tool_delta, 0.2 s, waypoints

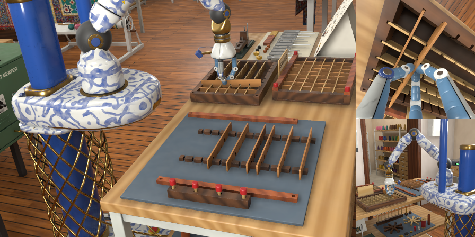R 105 616 1550, 0 100 -2, 38 2 92, 0, tips 0 -11 146, 6 3 145, -5 3 146. Base. Camera 671, -5 44 90, 99 12 0

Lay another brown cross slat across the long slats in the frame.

R500501510500501500505t500516491i483489488m517489487 B500500500
